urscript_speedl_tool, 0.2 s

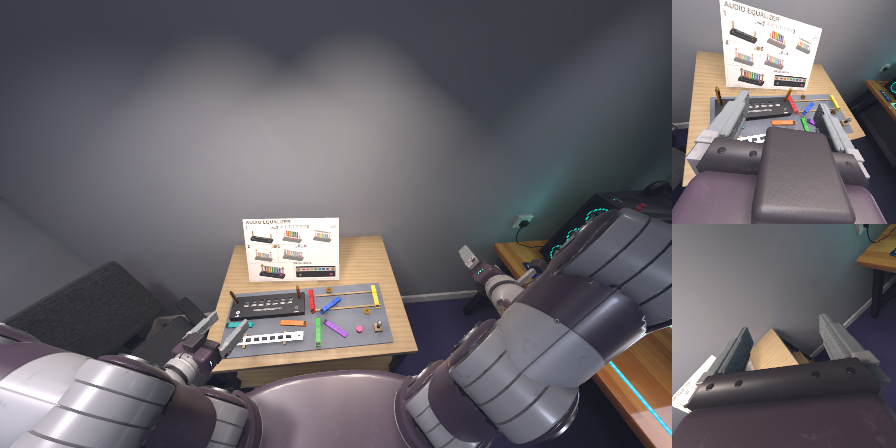R 411 520 388, 20 40 89, 84 40 -37, 94. L -293 618 254, 31 34 89, 95 -14 -27, 94. Base. Camera 929, 0 69 72, 100 0 0

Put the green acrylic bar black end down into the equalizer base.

speedl(in_tool([0.000, -0.002, 0.002, 0.00, 0.00, 0.00]), a=5) # right
rq_move(0) # right
speedl(in_tool([0.000, -0.002, 0.002, 0.00, 0.00, 0.00]), a=5) # left
rq_move(0) # left
set_base([-0.002, 0.001, 0.00])
